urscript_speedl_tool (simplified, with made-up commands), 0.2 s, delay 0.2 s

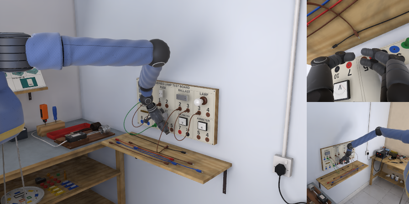R 68 635 1852, 43 85 31, -31 -19 93, 13, tips 0 -19 159, 15 17 160, -15 17 160. Base. Camera 1577, 0 24 97, 100 1 0

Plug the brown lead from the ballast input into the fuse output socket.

speedl(in_tool([0.017, -0.009, 0.053, 0.00, 0.00, 0.00]), a=5)
rq_move(233)
set_thumb([0.000, 0.000, 0.000])
set_index([0.000, 0.000, 0.000])
set_middle([0.000, 0.000, 0.000])
set_base([0.000, 0.000, 0.00])
